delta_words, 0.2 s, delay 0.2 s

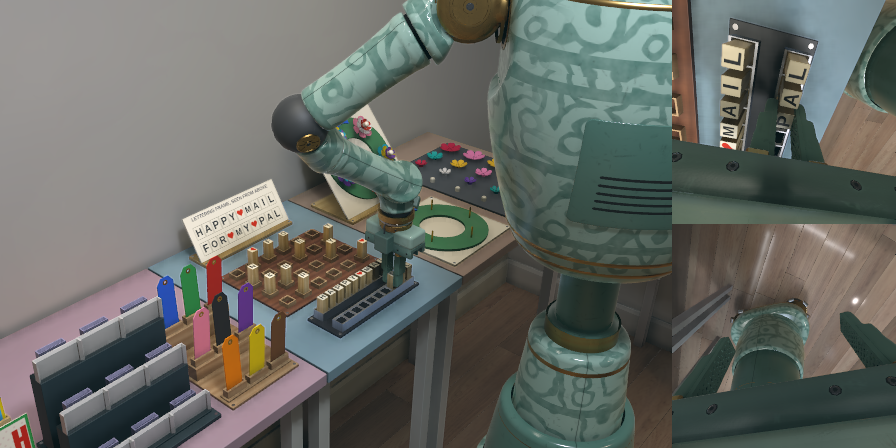R 634 838 1532, 0 100 0, 99 0 -10, 110. L 121 887 1377, 0 100 0, 75 0 -66, 15. Base. Camera 924, 0 49 87, 100 -1 0

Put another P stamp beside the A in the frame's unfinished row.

R right 0 L up 1 tipaway 0 open 23
